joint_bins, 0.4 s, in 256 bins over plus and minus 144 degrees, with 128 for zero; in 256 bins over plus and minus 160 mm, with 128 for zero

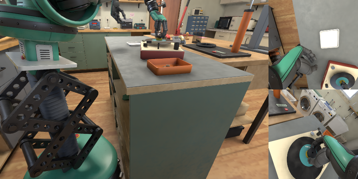R joints 116 12 -116 55 93 -111 141, 601 -180 970, 1 0 -100, -28 -96 0, 37, tips 14 20 125, 24 72 125, 6 73 126, -10 43 56, -22 42 51. L joints 131 37 -120 75 132 -79 119, 587 132 1050, 0 -82 -57, 0 -57 82, 14, tips 15 -32 125, 24 -61 125, 6 -61 125, -10 -40 66, -21 -39 60. Torso joints 213. Base. Camera -158 -677 1057, 65 60 -47, 69 -73 1

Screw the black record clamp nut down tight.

135 141 126 154 116 146 104 143 129 121 128 128 134 128 128 134 128 128 127 132 128 126 131 128 128 128 128 128 128 128 38 128 128 128 128 128 128 128 128 128 128 128 128 128 128 128 128 128 128 128
